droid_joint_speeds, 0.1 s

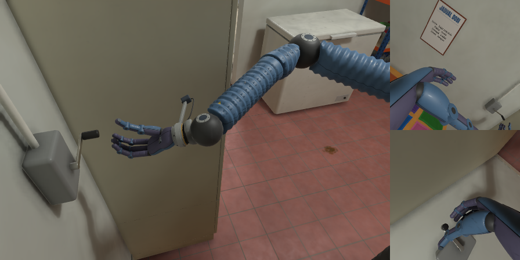R joints 106 55 -109 90 21 -49 -102, 981 -496 1221, 91 -16 38, 34 -23 -91, 58, tips 15 5 143, 23 77 142, 6 78 142, -10 79 137. L joints 70 47 -24 134 -131 84 -53, 606 171 1436, 54 -82 -19, -83 -55 3, 116, tips 15 27 139, 23 -111 142, 6 -111 142, -11 -111 137. Torso joints 382. Camera 905 24 1662, -18 -71 -68, -96 26 -2

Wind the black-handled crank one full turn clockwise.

[-0.01, -0.02, 0.00, -0.03, 0.02, -0.03, -0.02, 0.50, 0.000, 0.000, 0.000, 0.000, 0.000, 0.000, 0.000, 0.000, 0.000, 0.000, 0.000, 0.000, 0.01, -0.01, -0.01, 0.00, -0.02, 0.00, 0.01, 0.00, 0.000, 0.000, 0.000, 0.000, 0.000, 0.000, 0.000, 0.000, 0.000, 0.000, 0.000, 0.000, 0.000]
